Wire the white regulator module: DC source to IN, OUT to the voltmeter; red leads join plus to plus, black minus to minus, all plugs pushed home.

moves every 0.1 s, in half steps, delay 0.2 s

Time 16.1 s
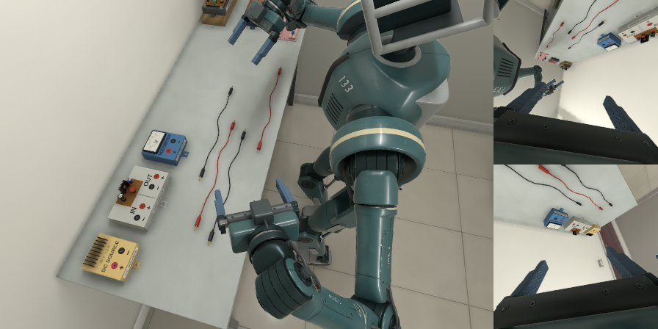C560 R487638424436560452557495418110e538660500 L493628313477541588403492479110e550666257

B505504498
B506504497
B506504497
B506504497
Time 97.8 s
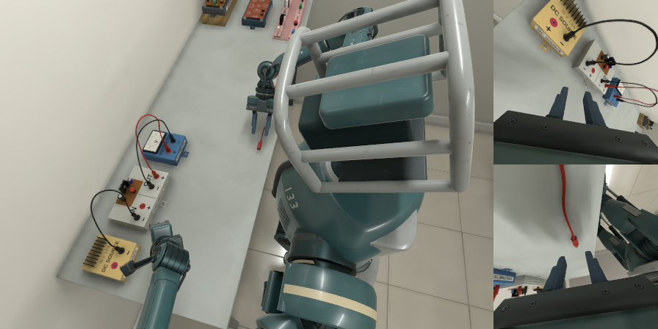C560 R498715407483575436597500475036e573636443 L428693305462577552484440578036e461624208

L541494423520496465500e598536425
L554494430514498472500e599534439
L557498445508500481500
L542500466502500490500
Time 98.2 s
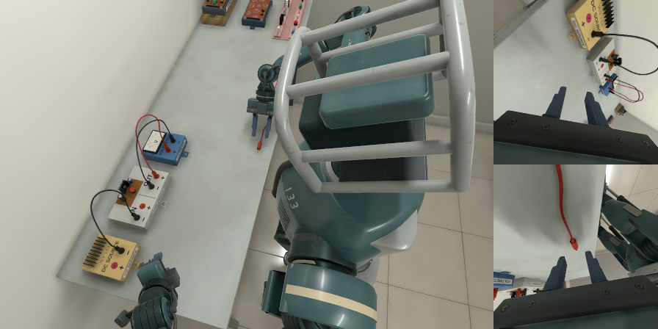C560 R498715406483575436597500474036e572635443 L437691288479575563465434567036e484631190

L526502483
hold
hold
hold
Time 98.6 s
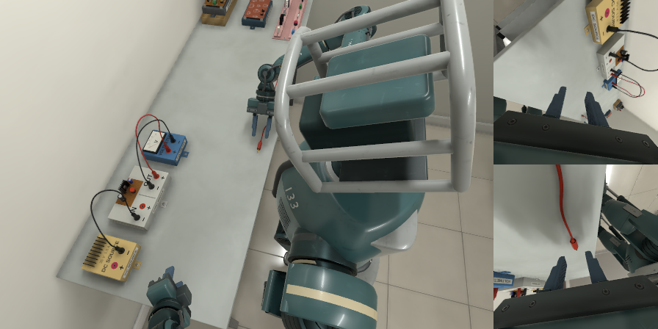C560 R498715407483575436597500474036e572635443 L443691283482575564462435566036e492633186

R499504496500500500497
R498510491
R497520485500500500497
R495526483500500500494
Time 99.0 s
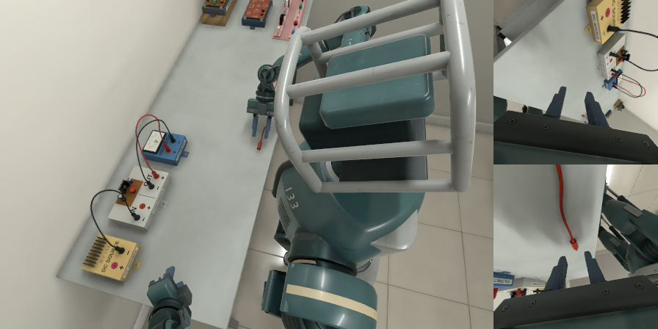C560 R498716406483575437597500474033e571635444 L443691283482575564462435566036e492633186

R497530485
R500528492
R498520498
R498514500
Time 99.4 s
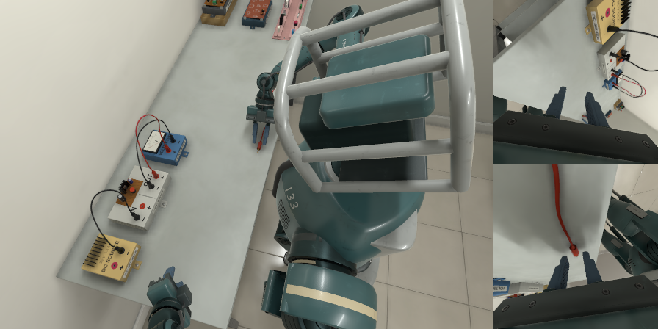C560 R497722403483575436597500475027e566636445 L443691283482575564462435566036e492633186

hold
hold
R500500500500500500473
hold
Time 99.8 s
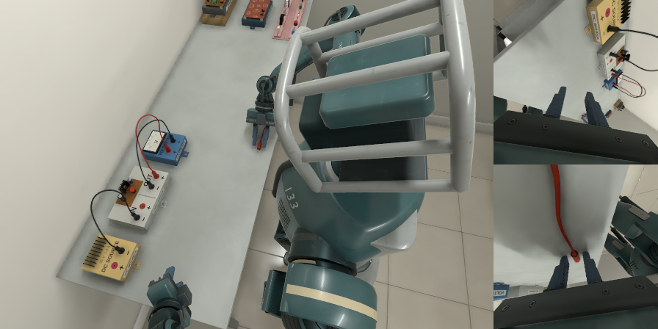C560 R497724403483575437597500474027e565636445 L443691283482575564462435566036e492633186

hold
hold
hold
hold
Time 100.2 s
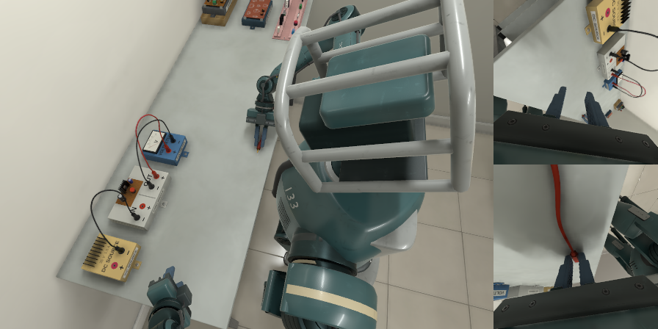C560 R497724402483575436597500474012e565636445 L443691283482575564462435566036e492633186

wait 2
R500486498
R502468492502498500500
R505448477503496505500
R504436460504492511500
R495444446509480524500
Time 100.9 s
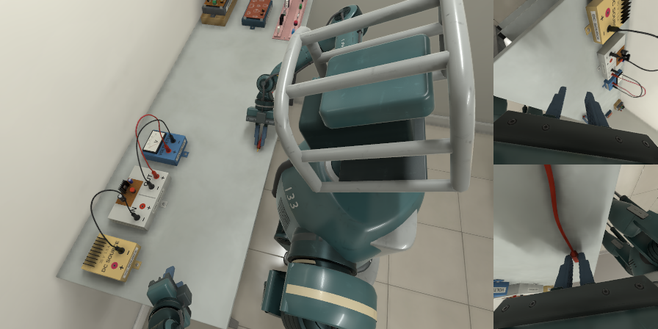C560 R497719401483576437597501475012e570635444 L443691283482575564462435566036e492633186

R478462440515470536500
R452486445516466540500
R429502448518464541500
R415510437518466539500
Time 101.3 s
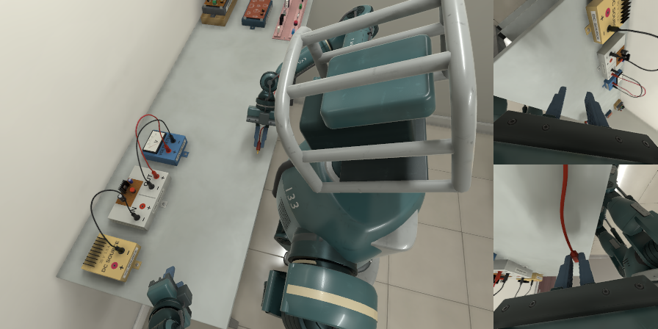C560 R494709389478577441597523493012e569635444 L443691283482575564462435566036e492633186

R411508420517470536500
R417502409516472532500
R425496402516474530500
R434490396517476528500e367512474
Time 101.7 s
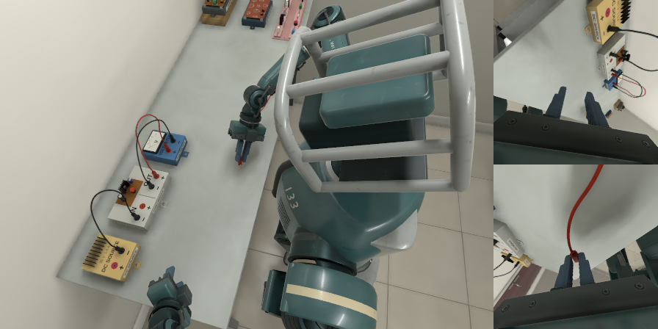C560 R476710374470578445585548522012e542638447 L443691283482575564462435566036e492633186

R443484392517478528500e373514463
R450476389517476528500
R458472389519474528500
R466466393524470534500 L500498500
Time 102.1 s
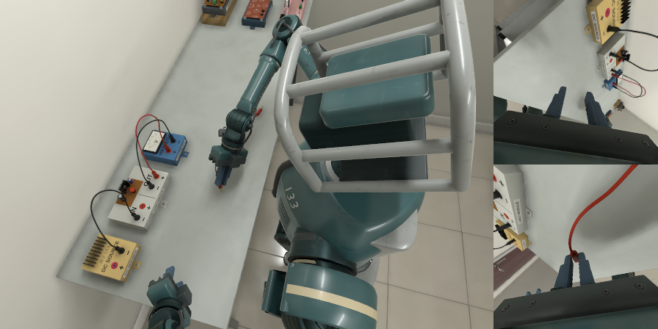C560 R462708350464578448567560544012e514641439 L443691283482575564462435566036e492633186

R466462401525468536500e400492424
R448470409527466536500e405478417
R427486421527466534500e417476409
R409496430528468532500e431476412
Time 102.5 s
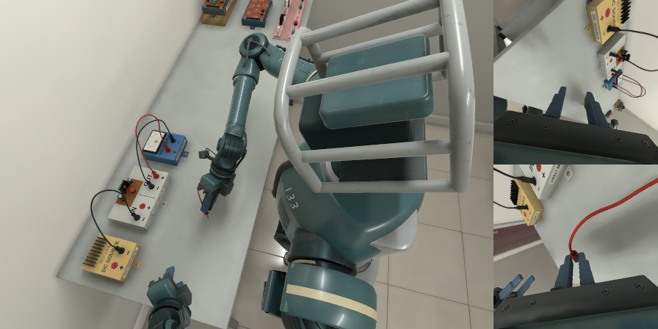C560 R454700326456577453537563568012e491640421 L443691283482575564462435566036e492633186

R397502435528470532500e440472408
R390504440528470532500
R387506443530470533500
R390508452534470534500
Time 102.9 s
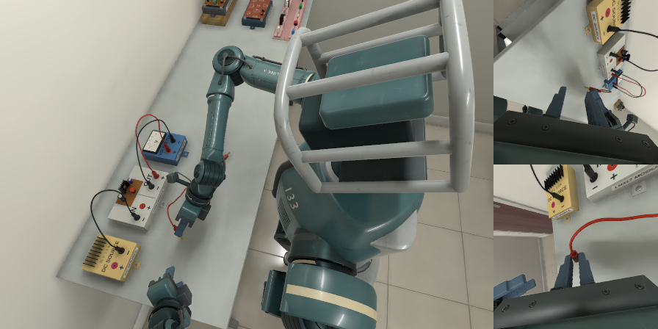C560 R433699311448574458504551586012e477634400 L443691283482575564462435566036e492633186

R392508459536470534500
R401510467536470532500
R410512473537474530500
R418512481530480525500
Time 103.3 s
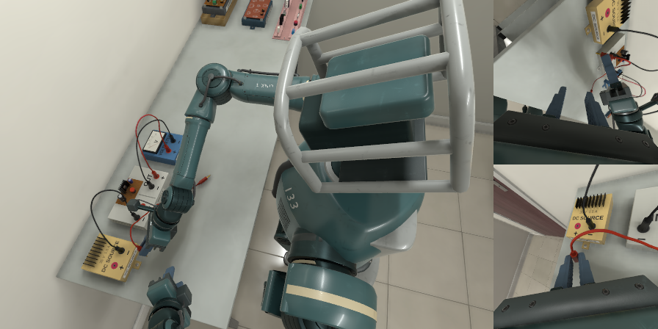C560 R409701300439570464473525593012e471631379 L443691283482575564462435566036e492633186

R430516485521486517500e500528443
R450518494512492509500e502542470
R473520500e502538488
R487514505
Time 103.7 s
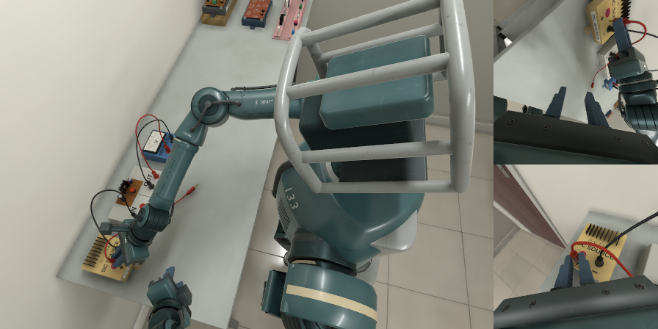C560 R393704294432566468458500591012e471636366 L443691283482575564462435566036e492634186

hold
hold
hold
hold
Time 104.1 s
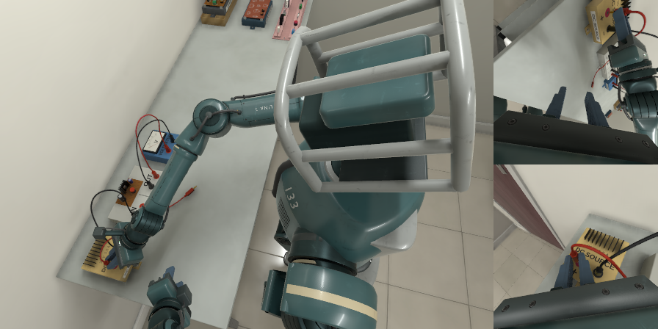C560 R390706295432566469457499590012e471639365 L443691283482575564462435566036e492633186

hold
hold
hold
hold
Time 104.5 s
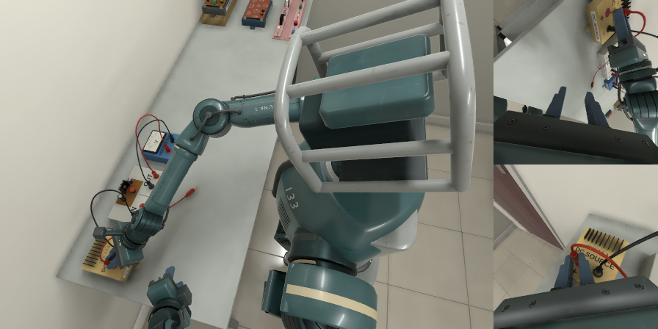C560 R390706295432566469457499590012e471639365 L443691283482575564462435566036e492633186

hold
hold
R500502502
R497506503
R497510503e501520504
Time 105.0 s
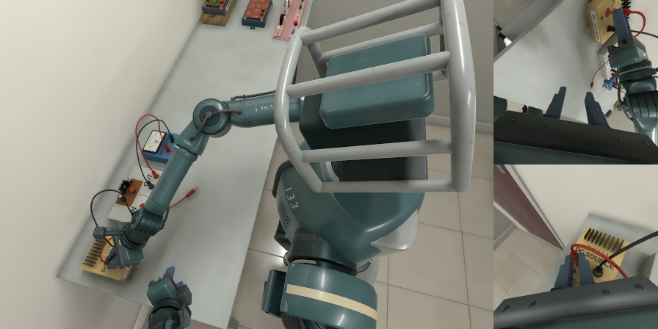C560 R390706295432566469457499590012e471639365 L443691283482575564462435566036e492633186

R498510500e503526507
R498510502
R500512500
R500510500
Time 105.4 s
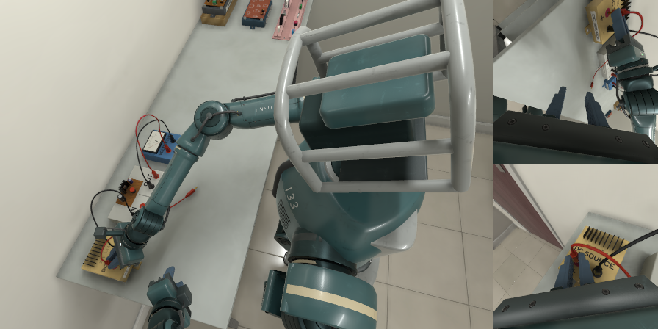C560 R390708295432566469457499590012e471643366 L443691283482575564462435566036e492634186

R500512500
R500516500
R502518500
R500516498
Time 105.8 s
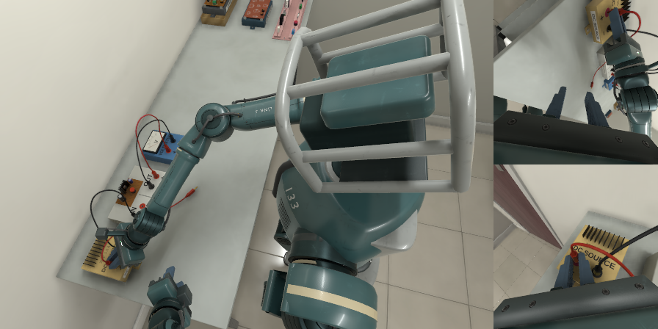C560 R390710296432566469457499590012e471644366 L443691283482575564462435566036e492634186

R500518498
R500522500
R500526500
R500528498
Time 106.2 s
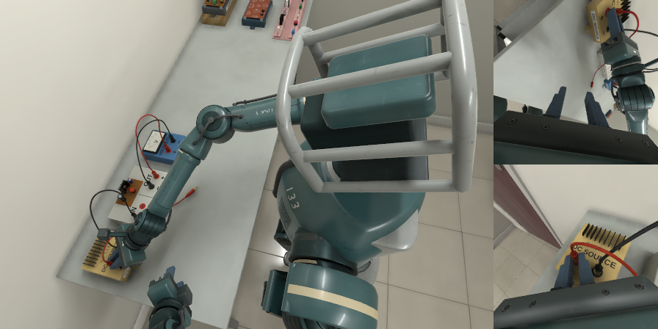C560 R390711296431565469458499591012e472646365 L444690283482575564463435566036e492634186

R500526498
R500532498
R502536498
R496504499500500498500
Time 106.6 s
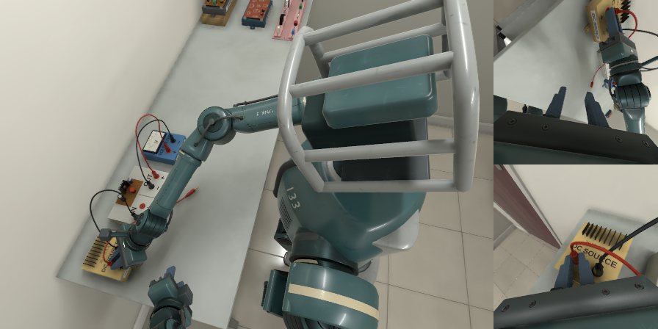C560 R390712296431565468458499591012e472647365 L444690283482575564463435566036e492633186

R498504500
R498504498501500496500
hold
hold
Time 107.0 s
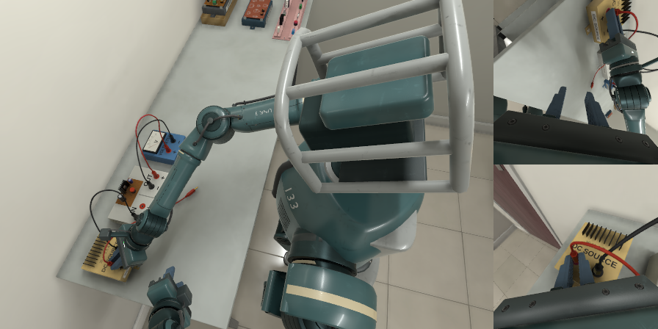C560 R390712296431565468457499590012e472646366 L443691283482575564462435566036e492634186

hold
R502502498501500496500
R502498498
hold
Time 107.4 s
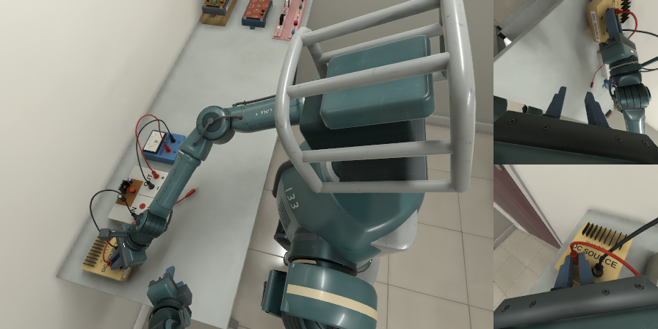C560 R390712296431565468458500591012e472646365 L443691283482575564462435566036e492634186

hold
R500498498500500500514
hold
hold
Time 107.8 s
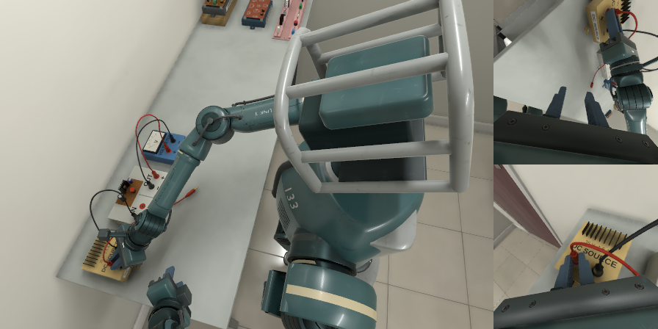C560 R390712296432566469458499591013e472646365 L443691283482575564462435566036e492634186

hold
R502498502
R511492506
R522486513
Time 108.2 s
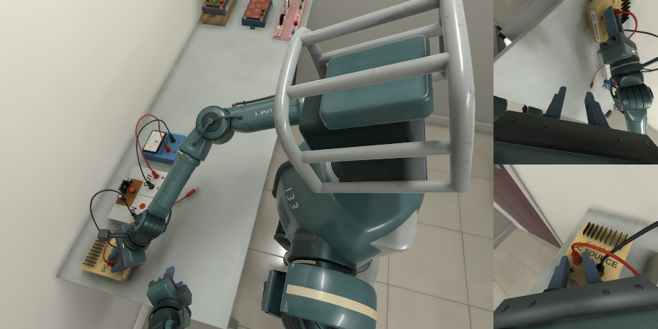C560 R390711295432566468458500591026e472645365 L443691283482575564462435566036e492634186

R536476524
R550464535
R563454552
R570450566 L498502502
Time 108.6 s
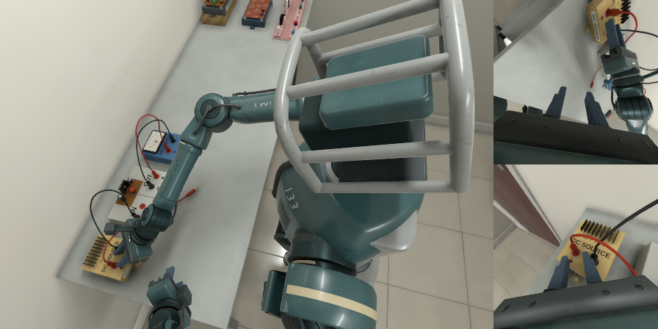C560 R398706300432566468458500591026e471640376 L443691283482575564462435566036e492634186

R567450578 L490504510
R564454585 L483508521500500498500
R561458591 L486510546501500488500
R557462596 L495510573501500478500
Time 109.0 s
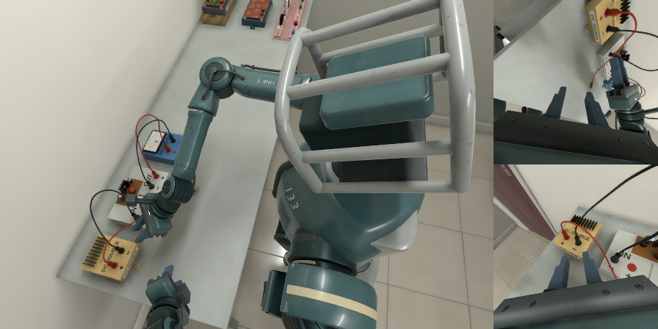C560 R413695317432566468458500591026e476630398 L441692285483575564462435566036e488632187

R552470601 L496512597499502467500
R549476605 L491516611497502458500e378476603
R545480606 L484518615493500458500e386486621
R545486608 L481520617490500459500e404506627
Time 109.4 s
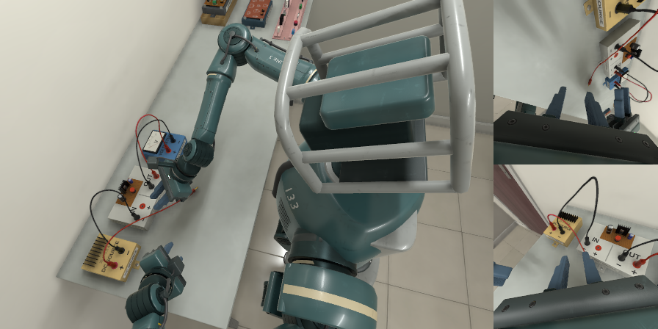C560 R425687338431566468458499591026e490624420 L439694305502577563448447567036e464627204

R542492609 L483526617488500459500e421520632
R539496606e602502567 L484532615486500458500
R532500591e595514555 L485538609482500459500
R527504575e582518540 L491544602480500461500
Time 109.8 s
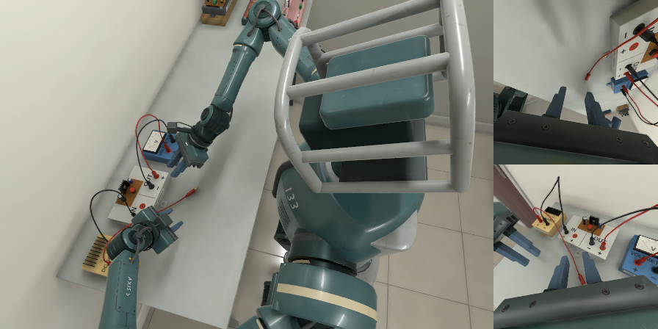C560 R434685362432566468458499591026e511621437 L435700331528578556435473571036e445631235

R519506555e557514522 L498550587482500470500
R513506535e538508514 L505554571486500481500
R506502518 L507546542491500492500
L508534522
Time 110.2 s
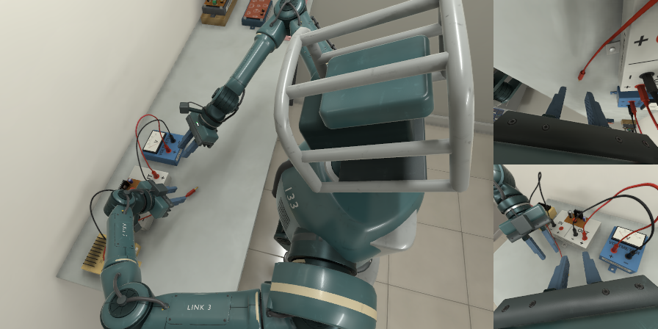C560 R439686375432566468458499591026e525624443 L435710351547575546432499573036e442642264

L503520507
hold
hold
hold
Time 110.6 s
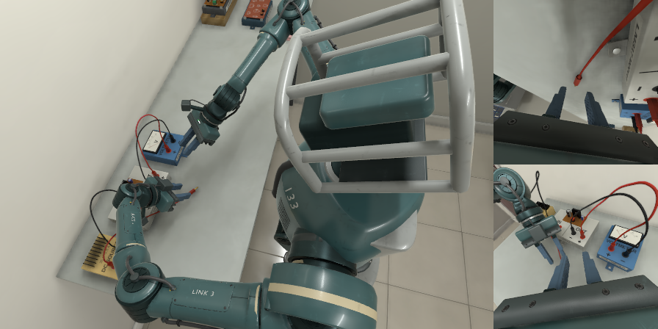C560 R439686376432566469458499591026e526624443 L436715354548576545432500573036e443645268

L501504504500500500497
L507510508500500500494
L512518511
L514526513502502500497
L510528512
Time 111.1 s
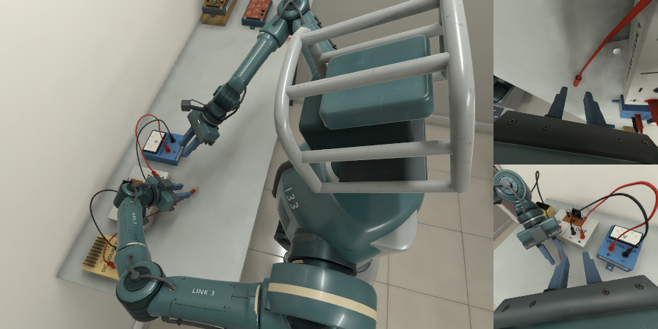C560 R439686376432566469458499591026e526624443 L437717355548576545432500573030e443647270

L506526509500502498500
L503520503
L502514500
L500508500
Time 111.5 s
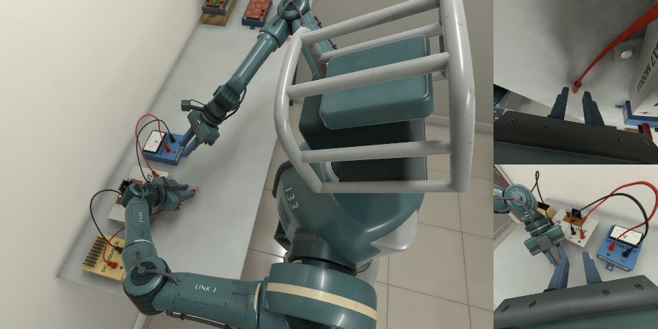C560 R439686376432566469458499591026e526624443 L439723357549575544433500574027e445651273

hold
hold
L500500500500500502473
hold
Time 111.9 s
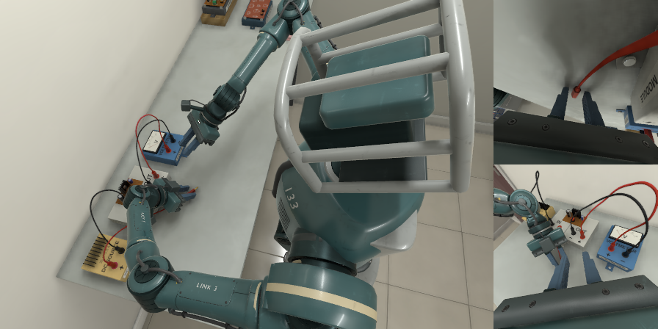C560 R439686376432566469458499591026e526624443 L439724357549575544433500574027e445652273

L500500500500500500500
hold
hold
hold
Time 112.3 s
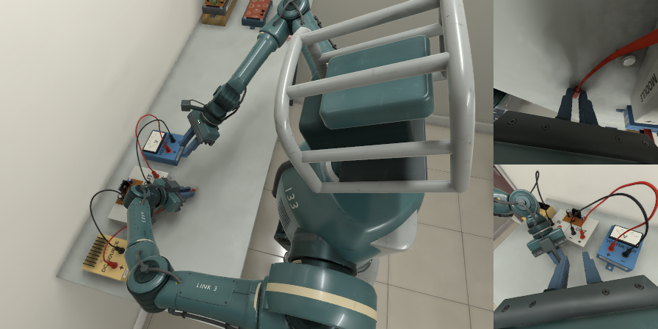C560 R439686376432566469458499591026e526624443 L439724357549575544433500574012e445652273

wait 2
L500486500
L498470498502500500500
L493450494507500508500
L488436489511500515500
L481438486519502528500
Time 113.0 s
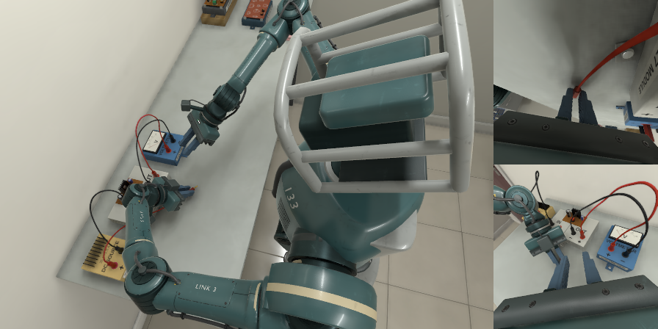C560 R439686376432566469458499591026e526624443 L439720357548575545433498574012e444647269

L479450485526504540500
L477460483525504546500e495452438
L476468481520504549500e499444447
L473474482514504552500
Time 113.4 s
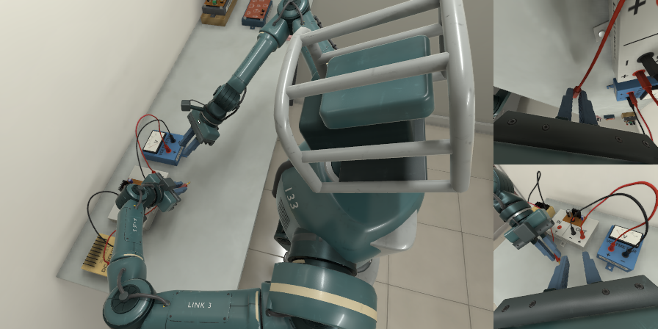C560 R439686376432566469458499591026e526625443 L435707354529577556438470573012e442637255

L471480484508504551500
L475488484503502542500
L478492489499502533500
L481494492496502528500
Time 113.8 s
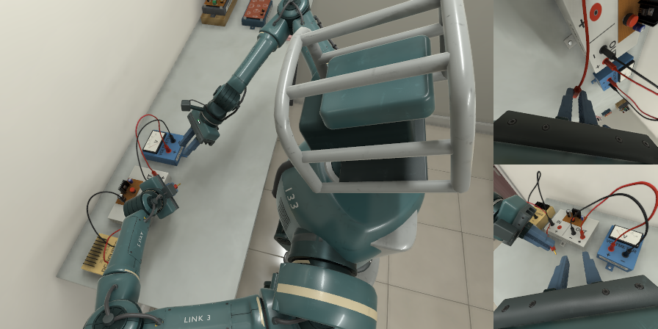C560 R439686376432566469458499591026e526624443 L429702350501578563457443570012e443623251

L482494490496502528500e513440537
L482496490494502527500e505480507
L482498490492502527500e494524478
L477498491494500529500
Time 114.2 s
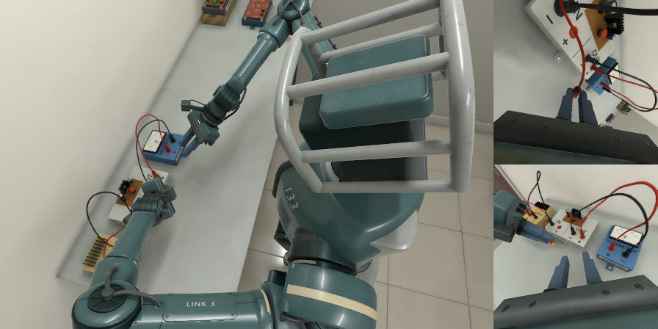C560 R439686376432566469458499591026e526624443 L425701348484577561472437572012e444612256

L473498490489500534500
L466498489481502543500
L464500488474502546500e496516518
L463500490470500545500e496516530
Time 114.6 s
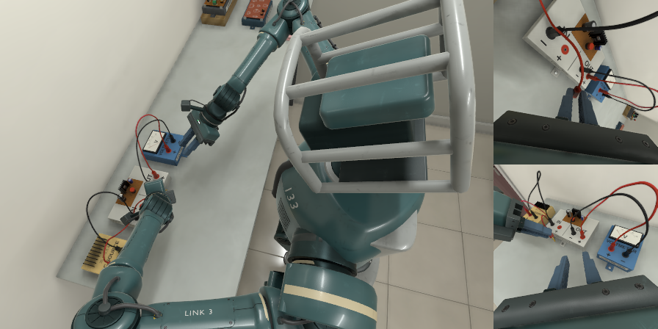C560 R439686376432566469458499591026e526624443 L419700345466576555487438578012e443618253

L466504489465500542500
L465506491459500538500
L467506491458498534500
L473508492457496530500
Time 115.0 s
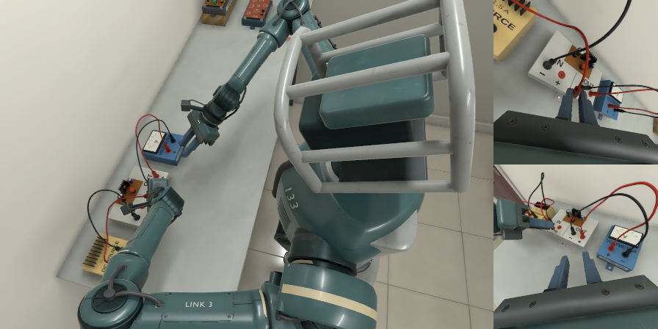C560 R439686376432566469458499591026e526624443 L411701343442572537506459591012e443619263

L477508495459496522500
L480510498464498515500e508514549
L482514496476498509500e501530525
L488520498489498506500e499528514
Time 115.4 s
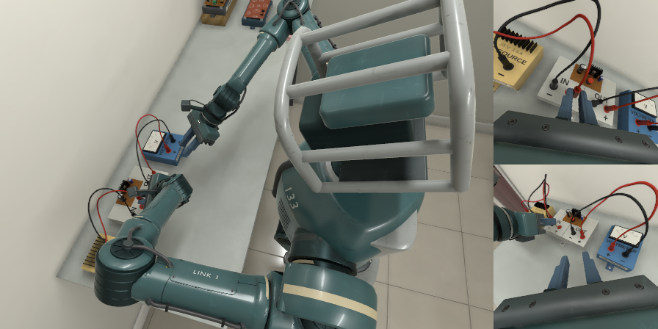C560 R439686376432566469458499591026e526624443 L405703342427567513509491599012e445619277

L492516500495500503500e500514508
Le501502504
hold
hold
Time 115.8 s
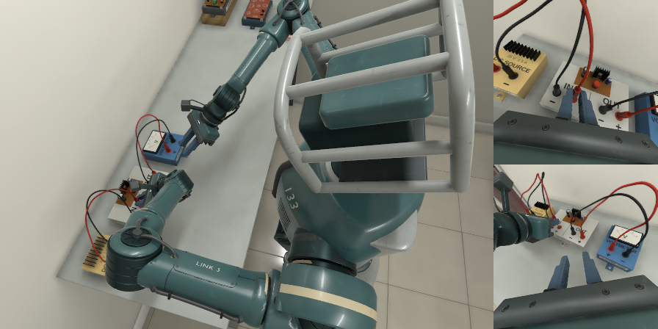C560 R439686376432566469458499591026e526624443 L403706341425565506509501600012e445623280

hold
hold
L500502500
L500504500
L500506500
